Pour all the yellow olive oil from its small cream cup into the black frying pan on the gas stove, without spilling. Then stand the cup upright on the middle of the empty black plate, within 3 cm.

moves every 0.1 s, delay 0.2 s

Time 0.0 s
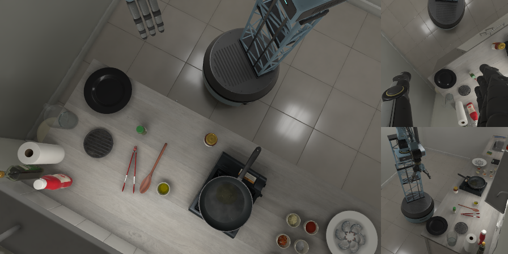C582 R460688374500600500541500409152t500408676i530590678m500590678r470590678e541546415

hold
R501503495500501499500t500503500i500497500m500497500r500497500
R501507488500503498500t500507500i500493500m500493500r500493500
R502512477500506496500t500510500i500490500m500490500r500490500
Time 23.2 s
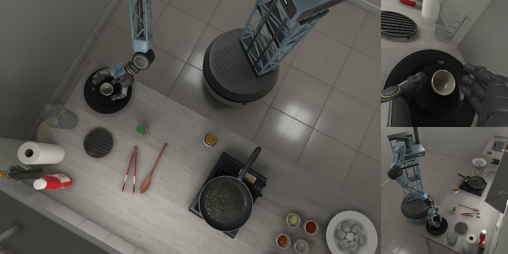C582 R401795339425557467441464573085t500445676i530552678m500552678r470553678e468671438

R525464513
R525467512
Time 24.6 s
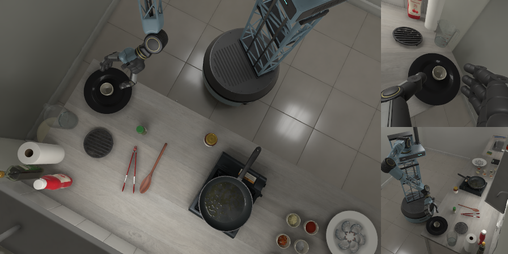C582 R415776346425558467441464573085t500445676i530553678m500552678r470553678e468652449

hold
hold
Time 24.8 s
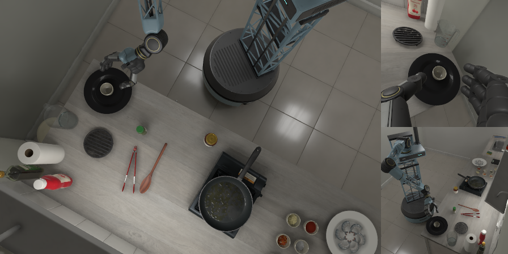C582 R415776346425558467441464573085t500445676i530553678m500552678r470553678e468652449

hold
hold
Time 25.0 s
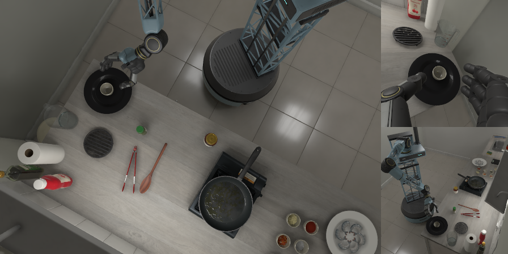C582 R415776346425558467441464573085t500445676i530553678m500552678r470553678e468652449

hold
hold
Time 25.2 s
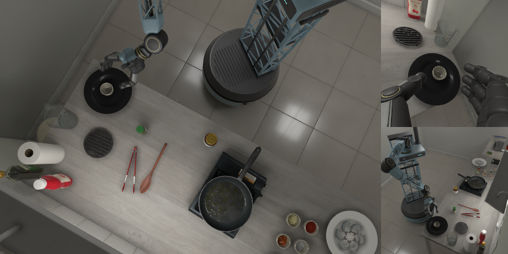C582 R415776346425558467441464573085t500445676i530553678m500552678r470553678e468652449

hold
hold
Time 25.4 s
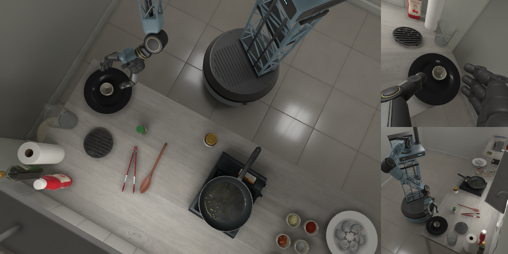C582 R415776346425558467441464573085t500445676i530553678m500552678r470553678e468652449

hold
hold
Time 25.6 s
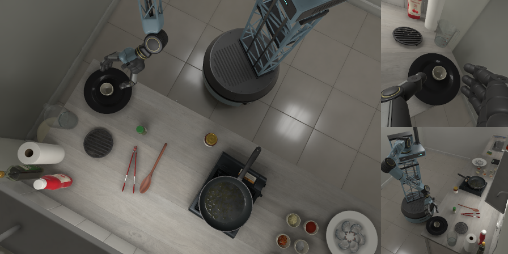C582 R415776346425558467441464573085t500445676i530553678m500552678r470553678e468652449

hold
hold
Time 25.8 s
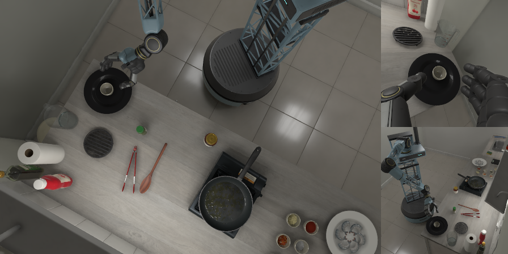C582 R415776346425558467441464573085t500445676i530553678m500552678r470553678e468652449

hold
hold
